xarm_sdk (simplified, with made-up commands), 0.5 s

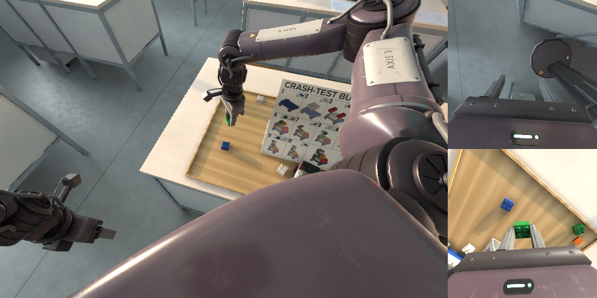R 503 -294 130, 1 0 -100, 99 -13 1, 31. L 330 224 168, 0 0 -100, -63 -78 0, 74. Base. Head -30 59. Camera 115 -35 679, 44 -26 -86, -51 -86 0
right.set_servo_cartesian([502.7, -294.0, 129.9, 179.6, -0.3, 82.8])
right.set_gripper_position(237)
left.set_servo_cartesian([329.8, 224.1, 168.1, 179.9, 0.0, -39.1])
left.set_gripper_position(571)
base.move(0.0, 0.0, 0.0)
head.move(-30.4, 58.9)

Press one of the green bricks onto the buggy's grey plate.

right.set_servo_cartesian([450.8, -236.7, 163.9, 179.7, -0.3, 100.0])
right.set_gripper_position(144)
left.set_servo_cartesian([329.6, 224.2, 168.4, 179.9, -0.1, -39.1])
base.move(-0.1, -0.1, 0.0)
